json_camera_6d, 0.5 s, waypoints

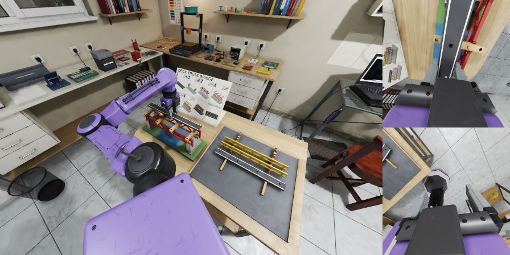R 427 313 125, 0 68 73, 46 65 -60, 94. L -104 -73 710, 0 69 73, -56 60 -56, 39. Head 62 47. Camera 647, 0 -68 -73
{"right": {"position": [0.427, 0.313, 0.125], "rotation": [0.888, -0.337, 0.314, 0.461, 0.651, -0.603], "gripper": 0.094}, "left": {"position": [-0.104, -0.073, 0.710], "rotation": [0.826, 0.408, -0.388, -0.563, 0.603, -0.565], "gripper": 0.039}, "head": [1.083, 0.819]}

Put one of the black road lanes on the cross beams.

{"right": {"position": [0.427, 0.313, 0.124], "rotation": [0.888, -0.337, 0.314, 0.461, 0.651, -0.603], "gripper": 0.094}, "left": {"position": [-0.104, -0.071, 0.714], "rotation": [0.824, 0.411, -0.389, -0.566, 0.603, -0.562], "gripper": 0.029}, "head": [1.080, 0.819]}
